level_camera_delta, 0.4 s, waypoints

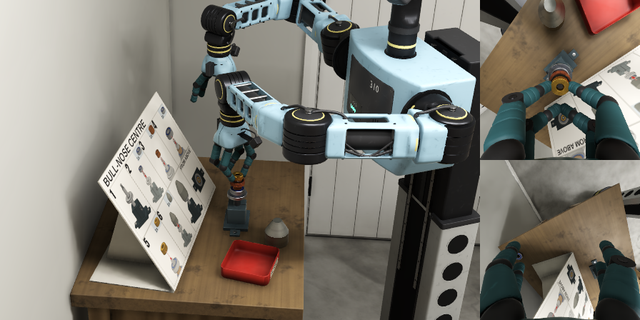R -39 909 1807, 0 100 0, 86 0 -51, 112, tips 19 -66 131, 19 66 131, -19 66 131, -19 -66 131. L -2 971 1564, 0 100 0, -75 0 -66, 19, tips 18 17 130, 19 -17 131, -19 -5 126, -19 6 127. Base. Camera 1108, 1 52 86, 100 -2 0

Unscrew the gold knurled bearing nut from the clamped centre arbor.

R500500500t500500500i500500500m500500500r500500500 L494499482499383500485t500484494i500526488m500512493r500487493 B500500500
